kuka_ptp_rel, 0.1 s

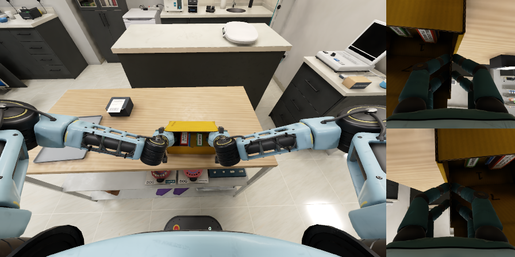R joints 86 38 -117 126 18 -79 23, 484 -103 126, 76 0 -65, 5 100 6, 0, tips 19 -7 131, 19 7 130, -19 7 131, -19 -7 130. L joints 91 39 -122 127 18 -75 25, 486 116 126, 76 -1 -65, -4 100 -6, 0, tips 19 9 132, 19 -8 131, -19 -8 131, -19 8 131. Torso joints 752. Base. Head 0 52. Camera 129 0 625, 61 0 -79, 0 -100 0

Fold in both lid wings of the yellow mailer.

L: GRIP(10.3)
L: SET_thumb({thumb_x 0.0, thumb_y 3.0, thumb_z -0.3})
L: SET_index({index_x 0.0, index_y -3.2, index_z 0.1})
L: SET_middle({middle_x 0.0, middle_y -3.1, middle_z 0.1})
L: SET_ring({ring_x 0.0, ring_y 3.2, ring_z 0.3})
